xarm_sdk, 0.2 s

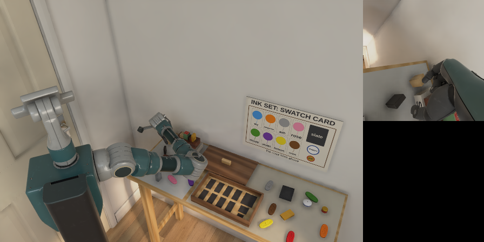R 515 -428 83, -8 -22 -97, 99 -16 -4, 32, tips 15 14 124, 15 79 125, 7 43 74, -10 41 66, -21 39 60. Base. Camera -741 -184 1177, 76 -21 -61, -31 -95 -6
arm.set_servo_cartesian([514.9, -427.8, 82.8, -177.4, 13.3, 81.2])
arm.set_gripper_position(280)
arm.move_thumb(15.2, 14.4, 124.0)
arm.move_index(15.5, 79.2, 125.5)
arm.move_middle(6.6, 43.0, 73.8)
arm.move_ring(-9.8, 40.5, 65.8)
arm.move_little(-20.9, 39.2, 59.5)
base.move(0.0, 0.0, 0.0)

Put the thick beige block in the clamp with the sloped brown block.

arm.set_servo_cartesian([535.0, -426.7, 81.6, -177.6, 21.9, 75.7])
arm.set_gripper_position(282)
arm.move_thumb(15.3, 15.2, 124.0)
arm.move_index(15.5, 79.4, 125.5)
arm.move_middle(6.6, 43.0, 74.0)
arm.move_ring(-9.8, 40.5, 64.9)
arm.move_little(-21.5, 39.3, 59.0)
